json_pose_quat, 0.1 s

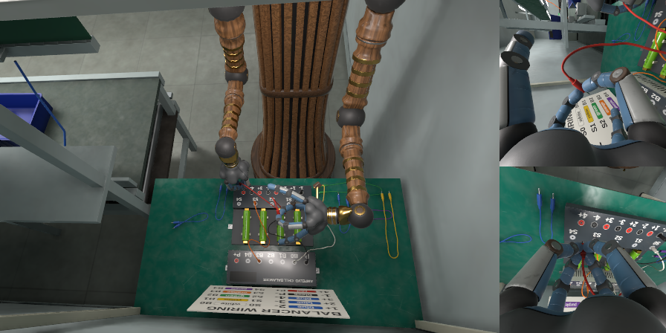R 469 -259 159, 17 7 -98, 55 82 16, 6, tips 0 -13 178, 14 0 179, 1 13 178, -12 0 178. L 663 -87 377, -5 -97 -25, -73 20 -65, 4, tips 0 12 161, 116 0 177, 0 -12 161, -116 0 176. Base. Camera 934 -63 1466, -39 -11 -92, -4 99 -10
{"right": {"position": [0.469, -0.259, 0.159], "rotation": [0.073, 0.293, 0.951, 0.061], "gripper": 0.006, "thumb": [0.000, -0.013, 0.178], "index": [0.014, 0.000, 0.179], "middle": [0.001, 0.013, 0.178], "ring": [-0.012, 0.000, 0.178]}, "left": {"position": [0.663, -0.087, 0.377], "rotation": [0.263, 0.301, -0.730, 0.554], "gripper": 0.004, "thumb": [0.000, 0.012, 0.161], "index": [0.116, 0.000, 0.177], "middle": [0.000, -0.012, 0.161], "ring": [-0.116, 0.000, 0.176]}, "base": [0.000, 0.000, 0.000]}

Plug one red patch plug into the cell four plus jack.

{"right": {"position": [0.468, -0.262, 0.124], "rotation": [0.075, 0.295, 0.951, 0.058], "gripper": 0.000, "thumb": [0.000, 0.003, 0.168], "index": [-0.012, -0.001, 0.162], "middle": [0.000, -0.010, 0.163], "ring": [0.013, 0.000, 0.161]}, "left": {"position": [0.669, -0.117, 0.346], "rotation": [0.325, 0.292, -0.730, 0.525], "gripper": 0.000, "thumb": [0.000, 0.002, 0.153], "middle": [-0.001, 0.005, 0.149], "ring": [-0.115, 0.000, 0.177]}}
